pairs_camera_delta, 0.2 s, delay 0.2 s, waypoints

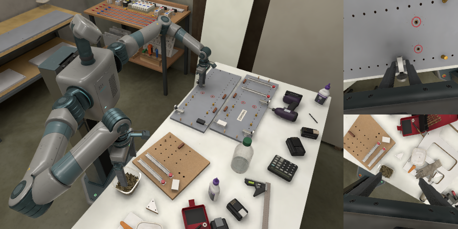R -165 206 933, 2 71 71, -13 70 -70, 122. L 224 -226 1808, 2 70 71, -52 61 -59, 32. Base. Camera 1971, -2 -70 -71

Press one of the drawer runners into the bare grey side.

R: position x=+1 y=+1 z=+0 rotation rx=-0.1 ry=+0.0 rz=+0.1 | L: position x=+0 y=-4 z=-3 rotation rx=+0.2 ry=+0.2 rz=-0.2 grip=+6 | base forward=+0 left=+0 turn_left=+0.0
